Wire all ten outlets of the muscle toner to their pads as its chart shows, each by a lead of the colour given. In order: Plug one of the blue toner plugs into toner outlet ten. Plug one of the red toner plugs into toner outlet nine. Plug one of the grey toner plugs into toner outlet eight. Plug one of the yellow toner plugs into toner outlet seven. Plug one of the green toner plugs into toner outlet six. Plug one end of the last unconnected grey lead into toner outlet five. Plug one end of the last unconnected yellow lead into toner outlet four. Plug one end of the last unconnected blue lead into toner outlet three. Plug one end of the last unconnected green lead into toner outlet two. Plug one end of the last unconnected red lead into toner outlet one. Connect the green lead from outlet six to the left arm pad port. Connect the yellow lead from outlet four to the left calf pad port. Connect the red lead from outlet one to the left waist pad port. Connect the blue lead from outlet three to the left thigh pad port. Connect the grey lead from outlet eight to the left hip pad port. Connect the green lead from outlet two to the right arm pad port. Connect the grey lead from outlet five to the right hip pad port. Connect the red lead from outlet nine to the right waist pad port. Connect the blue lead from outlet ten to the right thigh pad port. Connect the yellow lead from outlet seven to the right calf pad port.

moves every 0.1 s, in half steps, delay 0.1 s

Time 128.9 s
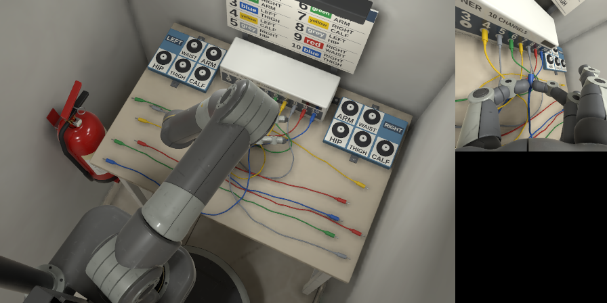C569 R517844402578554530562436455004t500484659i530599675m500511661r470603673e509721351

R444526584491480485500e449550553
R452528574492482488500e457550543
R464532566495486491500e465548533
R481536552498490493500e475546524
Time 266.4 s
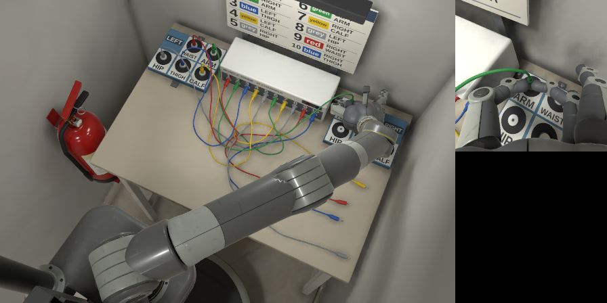C569 R593853422497568573600503501003t500484660i530595676m500511661r470595676e537743322

R498504499501500496500
R497506500499500494500
R499506502499500494500
R498508499501500496500
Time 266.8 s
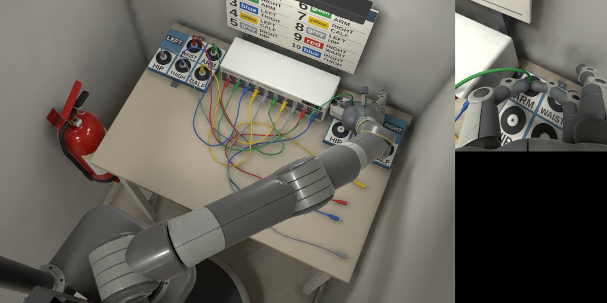C569 R593854422499568573600501501003t500484660i530595676m500511661r470595676e537743321

R498506499501500496500
R498506499
hold
hold
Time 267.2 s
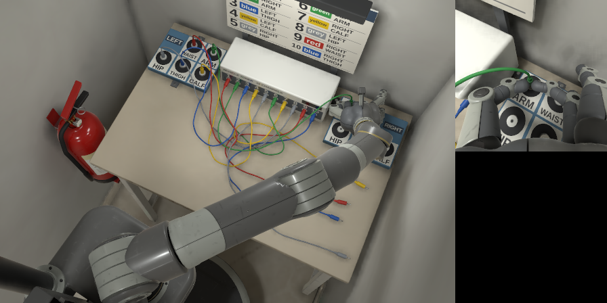C569 R592855422501567574600497501003t500484660i530595676m500511661r470595676e537743320

hold
R500502500
R500498500
R500494503499500507500
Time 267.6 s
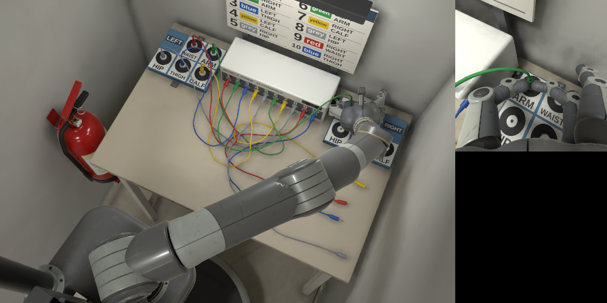C569 R592855422501568574600497501003t500484660i530595676m500511661r470595676e537743320

R500490503498500512500
R502494501499500507500
R502498501
hold
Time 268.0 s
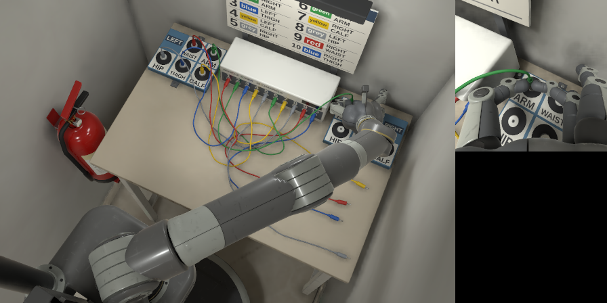C569 R592853422498568573600503501003t500484660i530595676m500511661r470595676e537743322

hold
R497502500
R497504500500500497500
R498506499499500494500m500476484
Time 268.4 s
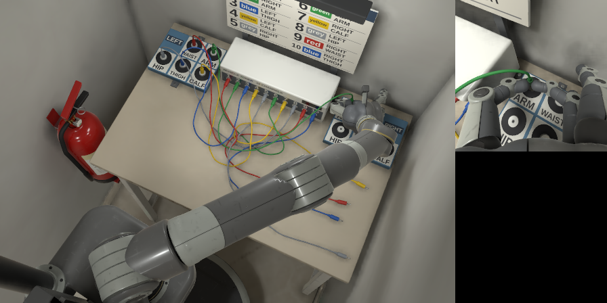C569 R592854422498568573600503501003t500484660i530595676m500511661r470595676e537743322

R498506499501500493500
R500506500
R497506500500500497500
R497506500500500497500
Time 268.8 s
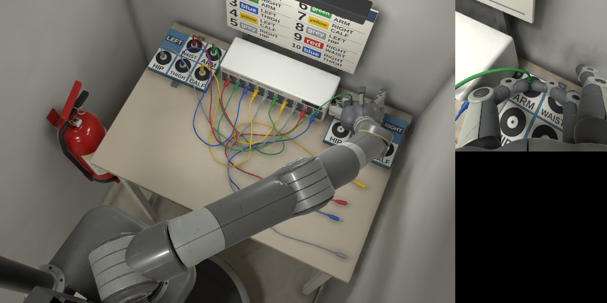C569 R592855422500568574600499501003t500484660i530595676m500511661r470595676e537743321

hold
hold
R500502500
R500498500
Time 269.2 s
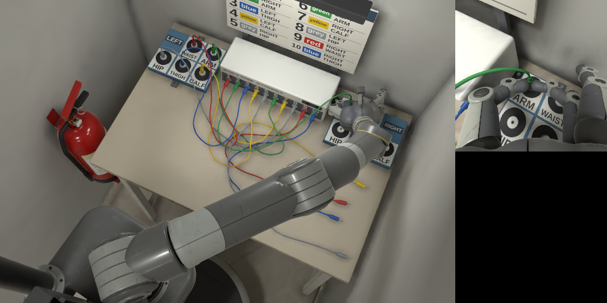C569 R592855422501568574600497501003t500484660i530595676m500511661r470595676e537742320

R503496500500500503500
R507492498501500506500
R508494496499500507500
R505496497499500507500
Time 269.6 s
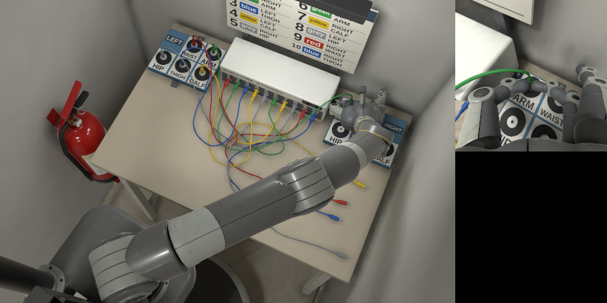C569 R593854422500568574600500501003t500484660i530595676m500511661r470595676e537743321

hold
hold
hold
R502502501
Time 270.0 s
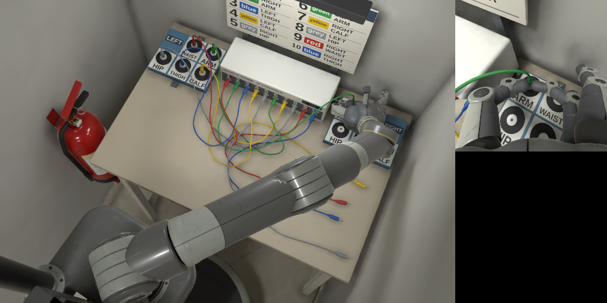C569 R593853422498568573600503501003t500484660i530595676m500511661r470595676e537743322

R500504500500500497500
R498506499499500494500
R498506499499500494500
R497506500501500496500
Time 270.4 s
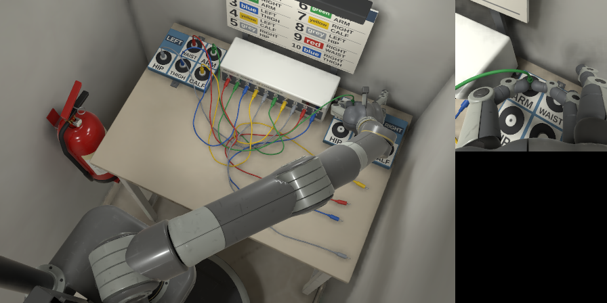C569 R593854422499568573600500501003t500484660i530595676m500511661r470595676e537743321

R499506502501500496500
hold
hold
hold
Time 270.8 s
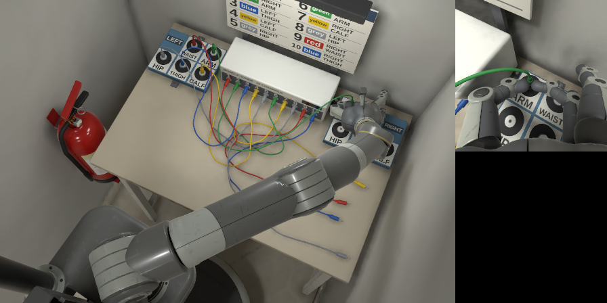C569 R593855422501568574600498501003t500484660i530595676m500511661r470595676e537744321

R500504500500500497500
R503506500
R503508500501500496500
R501510498499500494500
R501512498
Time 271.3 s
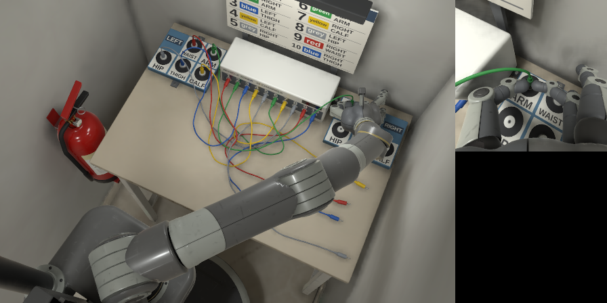C569 R593856422502567574600495501003t500484660i530595676m500511661r470595676e538744320

R502510501
hold
hold
R502504501t500510494m500487493
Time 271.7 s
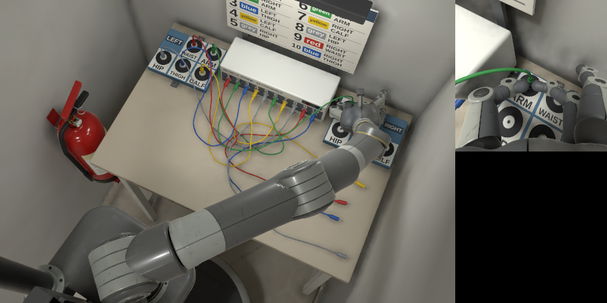C569 R593857422503568574600494501003t500484659i530595676m500511661r470595676e538744320

R500500500t500500501m500499500
R500498500t500498500m500501500
Rt500497500m500503500
Rt500495500m500505500
